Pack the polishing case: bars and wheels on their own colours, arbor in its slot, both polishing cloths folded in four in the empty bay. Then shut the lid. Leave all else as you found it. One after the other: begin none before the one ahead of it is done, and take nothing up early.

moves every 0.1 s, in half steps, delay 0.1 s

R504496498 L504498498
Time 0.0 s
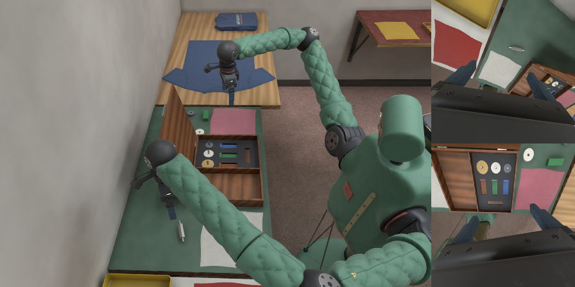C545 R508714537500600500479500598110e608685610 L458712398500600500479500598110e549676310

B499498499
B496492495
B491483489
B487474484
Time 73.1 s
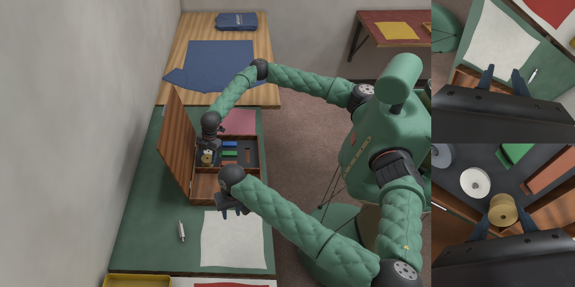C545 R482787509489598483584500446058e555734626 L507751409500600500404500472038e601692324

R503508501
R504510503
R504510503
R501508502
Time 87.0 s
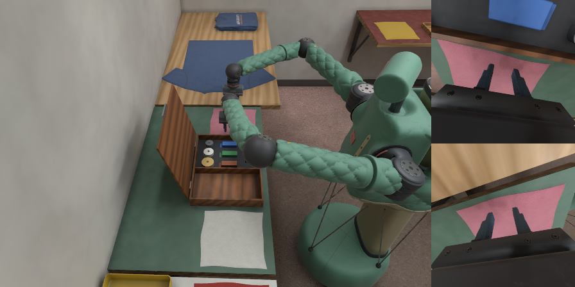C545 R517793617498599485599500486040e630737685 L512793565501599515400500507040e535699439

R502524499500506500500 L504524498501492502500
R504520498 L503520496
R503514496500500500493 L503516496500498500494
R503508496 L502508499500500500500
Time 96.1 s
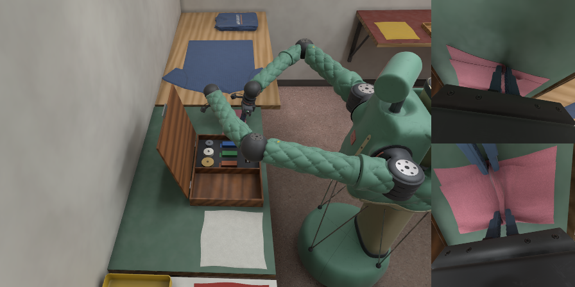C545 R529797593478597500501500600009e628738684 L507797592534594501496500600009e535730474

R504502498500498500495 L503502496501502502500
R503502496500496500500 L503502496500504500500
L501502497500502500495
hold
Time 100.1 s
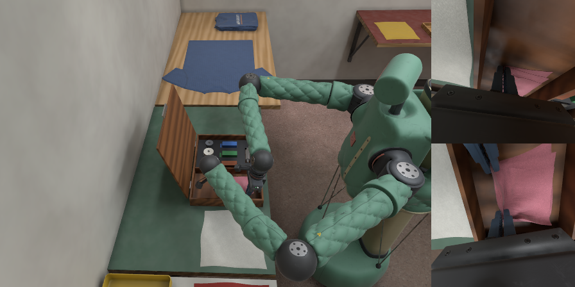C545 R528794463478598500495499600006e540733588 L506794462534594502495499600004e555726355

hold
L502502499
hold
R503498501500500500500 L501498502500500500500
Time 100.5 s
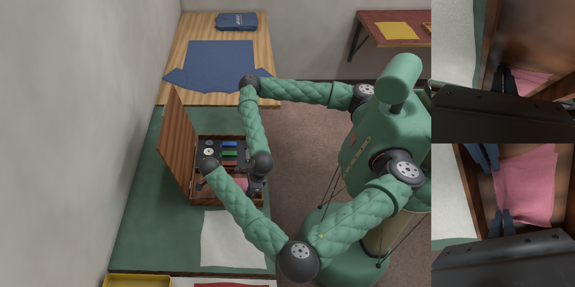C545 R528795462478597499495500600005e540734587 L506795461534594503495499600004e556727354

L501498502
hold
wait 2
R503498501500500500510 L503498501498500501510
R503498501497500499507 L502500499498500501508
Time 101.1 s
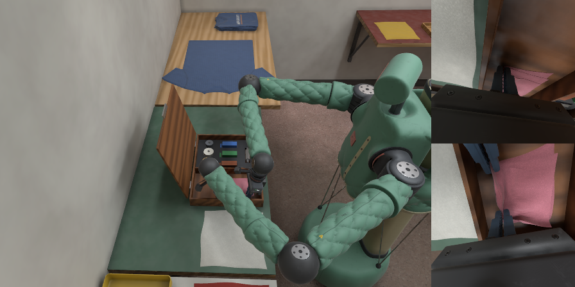C545 R528795462477597500495499600005e540733587 L506795461534594503495499600004e556727354

L500502500496500502500
R504498503 L501500502
R504496503500500500508 L502496504499500503507
R504494503 L501494502
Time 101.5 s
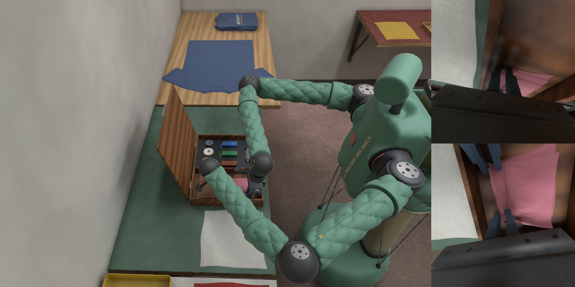C545 R528795462478597499495500600013e540734588 L505795460534594502495500600012e556726355

L501488502
R504494503 L502472504
L503452501
L504432498
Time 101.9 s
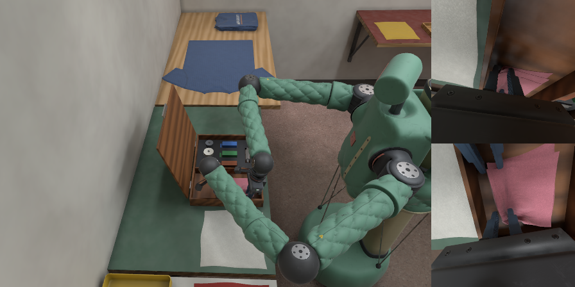C545 R528794462478597499495500600021e540734588 L505793460533594502495500600020e556726354

R503492501 L504420491500498500500e505474497
R503474501 L505426475500490500500e515472486
R500452500 L505442457499478503504
R498430496 L506462436498460505500
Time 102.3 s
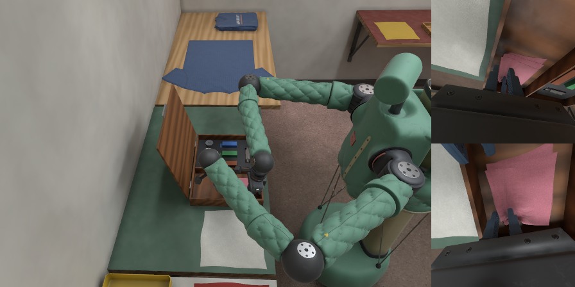C545 R528793462478598499495500600021e540732588 L506779458533594503492500600020e559720352

R495422491500504500500 L507484422497448508507
R490434485501514497500 L507500409497442508500e567510429
R488456481499528494503 L507508404496442506503e573512428
R487474484497542490500 L507512400496440506500e577514431
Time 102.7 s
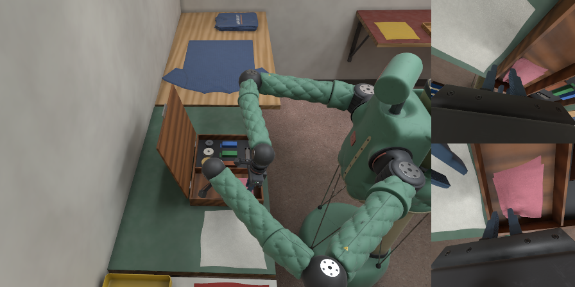C545 R527779460478598500499500600021e540725586 L507775443526596511460500592027e571719338

R491490487498554487506 L505512401495442507503e577518436
R492496484497558486500 L506510398494442505500e577520440
R491498482495558487500 L508510397494442505503e573518449
R490500480495558489500 L508512397494442505500e573516454
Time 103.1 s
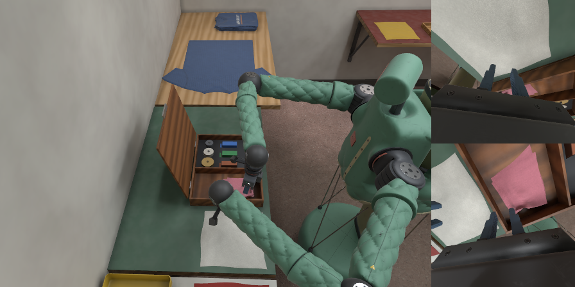C545 R524776456489599505538500592027e538726578 L507778419514597518423500563036e594722320

R489504479493558490505 L507510400493444504503
R488508477491558491500 L506510398493442504500
R484510474491560491500 L507512400492444502500
R485510472489558492500 L507522422492454502500
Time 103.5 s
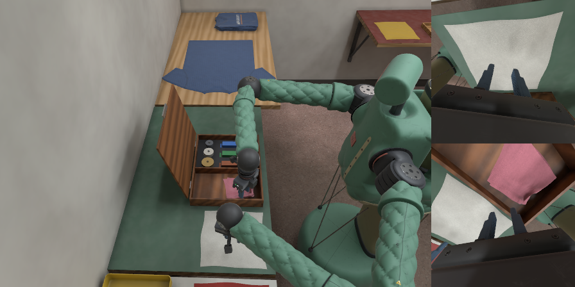C545 R521777451497600503569500572032e538729575 L508781400505598517405499532039e606725313

R484508472487558493505 L505528444494468501500
R484510472488558495500 L504532469496482502500
R484510472488558495500 L503526489
R484512472487558497500 L502514499
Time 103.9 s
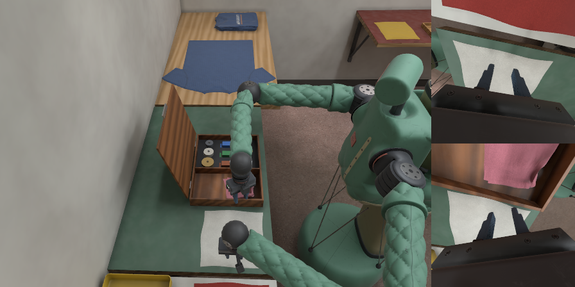C545 R517780444502600494594500533037e537735572 L509788387500599514400499507039e615729309

R484514477487556497504
R489520479488548499500
R491526482491534500500
R495530489496518502500
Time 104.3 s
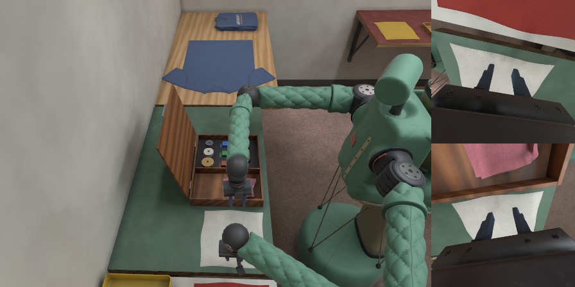C545 R514784439500599486600499497041e537739571 L509789386500599514400499507039e615729309

R498526496
R502514499
hold
R503496501
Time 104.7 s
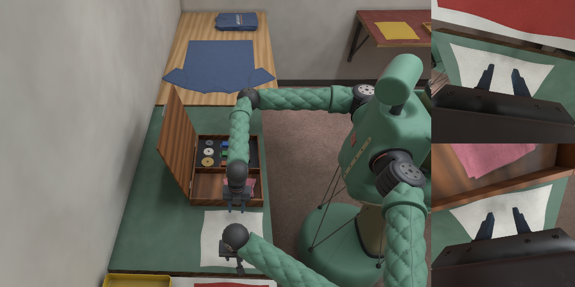C545 R513789438499599485600500493041e537741571 L509789386500599514400499507039e615729309

hold
R501498502
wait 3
R502496504 L502496504
R503496505 L501496506
R503496505 Le484492508
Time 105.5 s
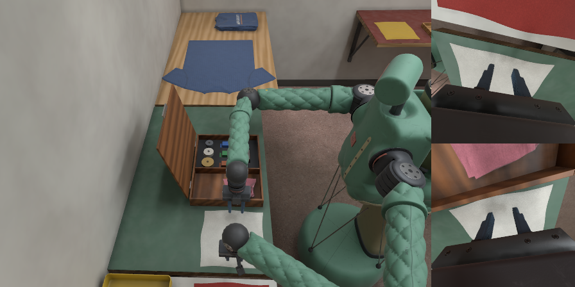C545 R513789438499599485600500493041e537741571 L509789387500599514400499507039e614729309

hold
hold
hold
R497514504498504501500 L502512504500494500500e488492504
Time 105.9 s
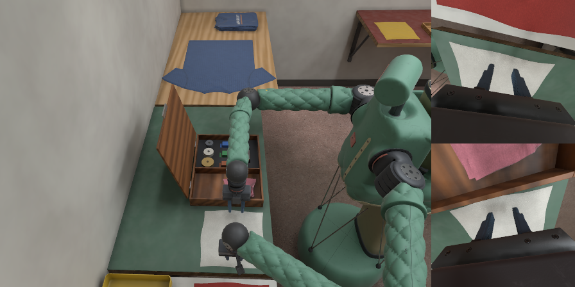C545 R513789439499599485600500493041e537742571 L509789387500599514400499507039e614728309

R496530505498506501500 L503528505501488497500
R494534505500508500500 L504534507501488497500
R497532504 L503532505502490499500
R498522501 L502524504
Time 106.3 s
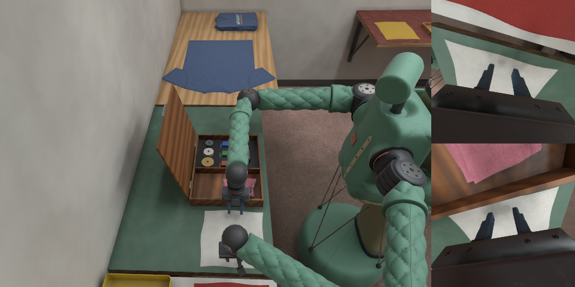C545 R512794439499599485599500489041e537743572 L509794388501599514400501501039e613728309

R501516502498500501493 L503518501500498500495
L503508501498502501500
R502502504500498500490 L503502501500502500490
R501502502500498500490 L501502502500502500490
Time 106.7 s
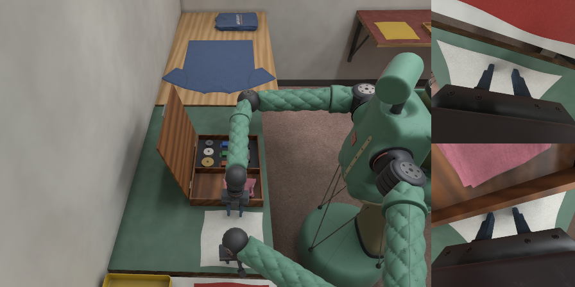C545 R512798439498599484599500488034e537745572 L509798388500599515400500499034e613729309

R501502502500496500490 L501502502500504500490
R501502502500496500495
R501502502500498500490 L503502501499504498492
R501502502500498500500
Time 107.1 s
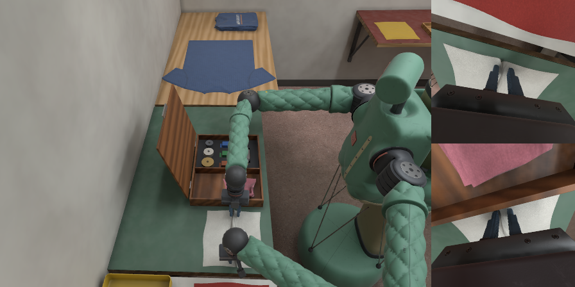C545 R512798439499599484600500491012e537746572 L509798388500599515400500501012e613729309

R502502504500496500496 L503502501500504500496
hold
L503502501500504500500
R501502502502498499500
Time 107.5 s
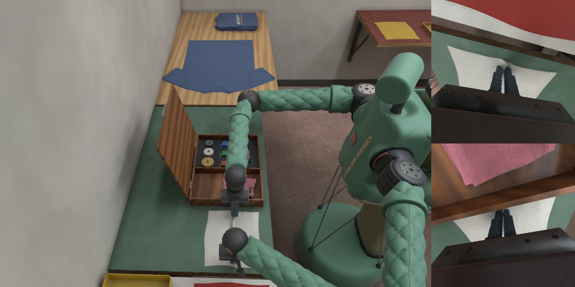C545 R512798439499599484600500493006e537746572 L509798388500599515400500503007e613729309

R501502502502496499500
R504502503500496500495 L503502501500502500500
hold
R504502503500500500500
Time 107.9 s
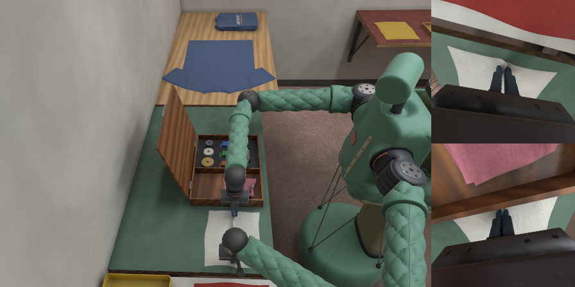C545 R512798439499599484600500494002e537745572 L509798388501599515400500505007e613729309

hold
R504500503 L503500501
R507484501 L507484501
R513462500 L513462500
R521432498 L521432498500500500495
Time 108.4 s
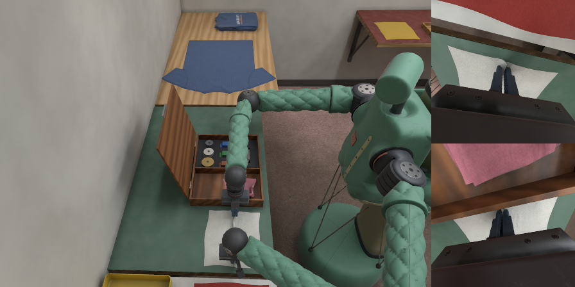C545 R512797439499599484600500494002e537745572 L509797388501599515400500505005e613729309

R529412499 L527412500e515484494
R530400498 L531400500e513478498
R526402498 L527402500
R511432499 L511430499
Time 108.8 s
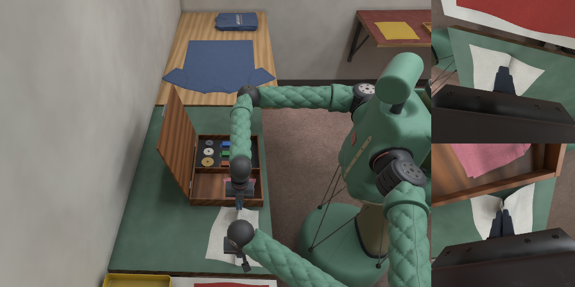C545 R517781438499599484600500494002e537737572 L514781387501599515400500505000e618726308

R500464500 L500464500
hold
hold
hold
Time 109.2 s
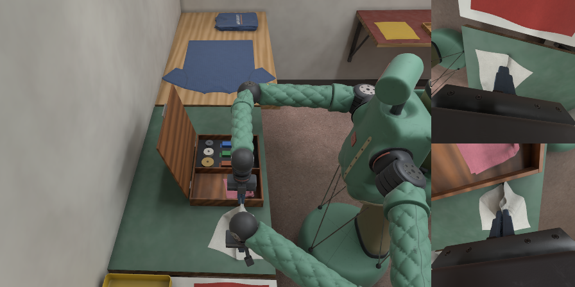C545 R518773438500599484600500494002e537732571 L515773387501599515400500505000e619725308

hold
hold
hold
hold
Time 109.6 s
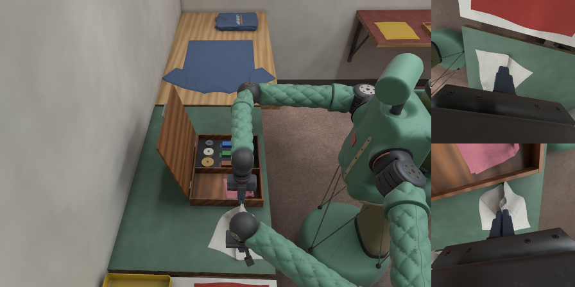C545 R518773438499599484600500494002e537732571 L515773387501599515400500505000e619725307

L499508507500500500510
L497522515500500500519
L491538522
L488546529500500500515
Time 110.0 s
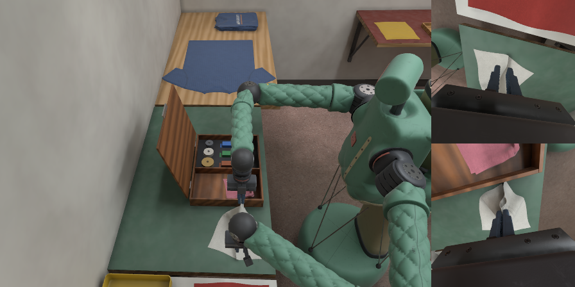C545 R518773438499599485600500494002e537732571 L515776388501599515400500505019e618725308

L488548529
L491544527499500503504
L495534521
L497522515
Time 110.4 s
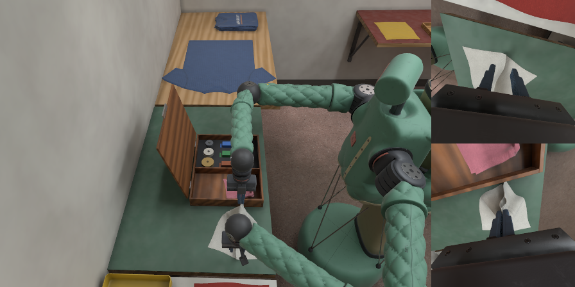C545 R518773438499599484600500494002e537732571 L512787394501599515400500505034e613726310

L497508508500500500500
hold
hold
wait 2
L503514505500496500500
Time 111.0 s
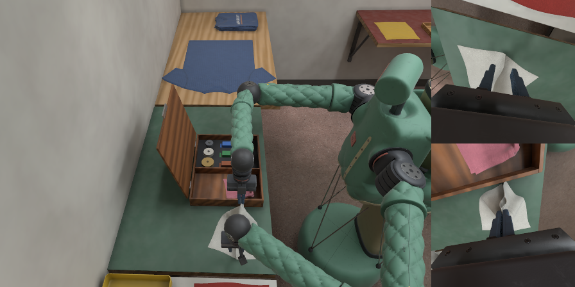C545 R518773438499599484600500494002e537732571 L511788395501599515400500505034e611727310

L503532510500492500500e488504504
L503538510500490500500e487506505
L501530506e488506504
L504526503500496500500e490508503
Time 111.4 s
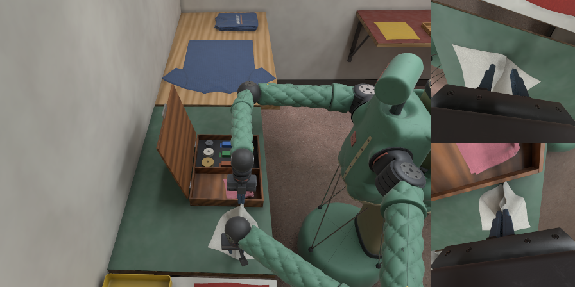C545 R518773438499599484600500494002e537732571 L511794396500599515400500501034e611727311

L504520503500498500495e488504506
L504508503500500500500
L501502502500502500490
L501504502500504500500
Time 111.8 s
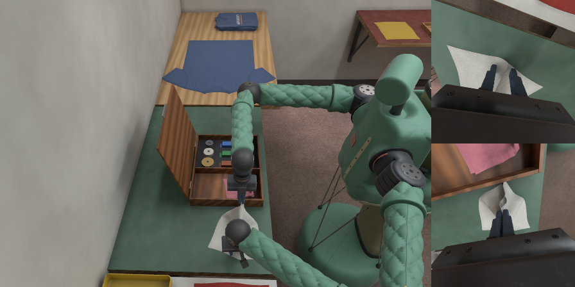C545 R518773438499599485600500494002e537733571 L512798396500599515400500499029e611728311

L503504501500504500490
L503502501500504500490
L503504501500504500497
hold
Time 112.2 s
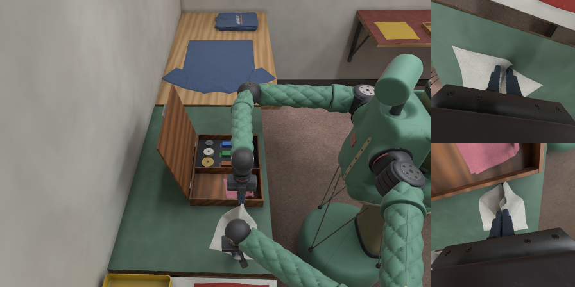C545 R518773438499599484600500494002e537733571 L511798396500599515400500502014e610728311

L503504501500502500495
L503504501500504500500
L503504501500504500495
hold
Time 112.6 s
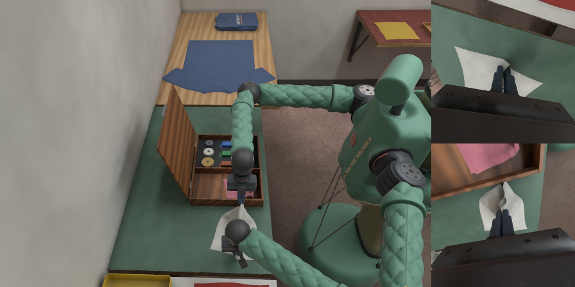C545 R518773438499599484600500494002e537733571 L511798396500599515400500504004e610728311

L501504502500502500500
hold
hold
L504504503
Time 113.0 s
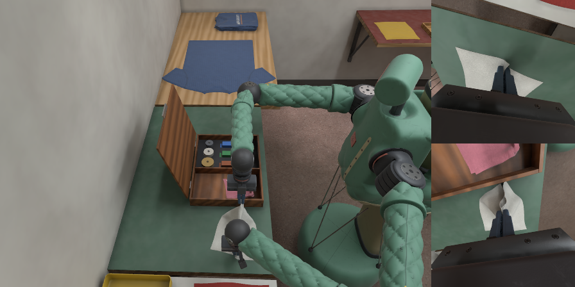C545 R518773438499599484600500494002e537733571 L511798396500599515400499505002e610728311

hold
L503500501e488490504
L505486497
L509466491
L512442485
R504490503 L515416481
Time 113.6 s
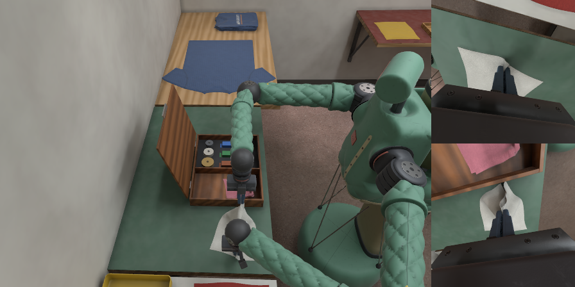C545 R518773438500599485600500494002e537732571 L512794395500599515400500505002e613726310

R509478500 L520398478
R508466498 L518392477
R480470497 L488410481e488474508
R445488499 L452446489499500498500e456474520
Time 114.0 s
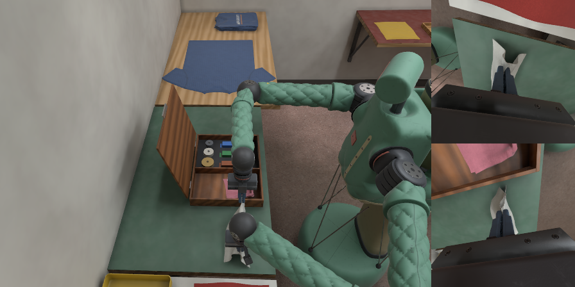C545 R518768438499599485600500494002e537729570 L515774390500599516400499505002e617723308

R416514503 L422486497e434480529
R404530506 L409516502e423490535
R411542506 L414538504e424496537
R421544504 L423542504e431500536
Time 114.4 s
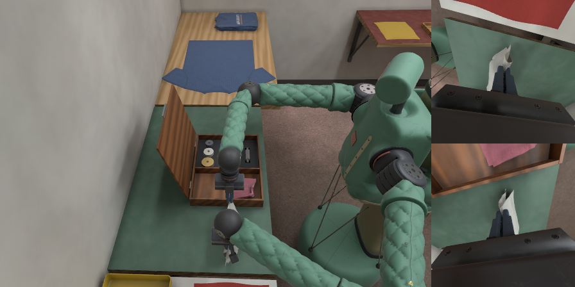C545 R504771438500599485600499495002e536731568 L501772389501599515400501505002e607720313

R431548506501498502500 L432548503e433502537
R438552507 L439550504
R445556506 L444554504
R450554503 L450554503
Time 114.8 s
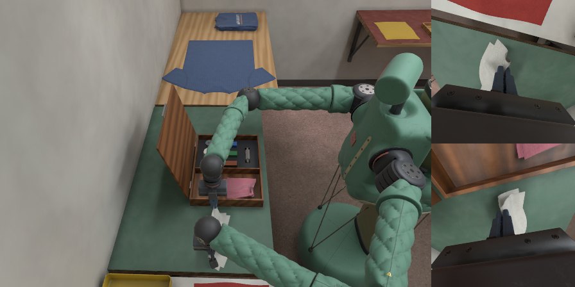C545 R487783438500599485600499496002e536738563 L485784390501599515400501505002e594720320

R462548504 L462550504
R474544502 L474542502
R483536502 L483534502
R487526502 L487526502
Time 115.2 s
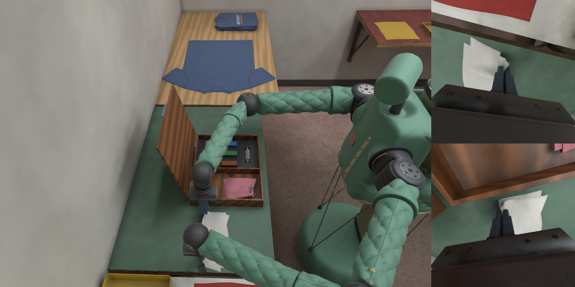C545 R480793439500599485600499495002e536742561 L477794390501599515400500505002e589723323

R493512504 L495512503
L499504503
hold
hold
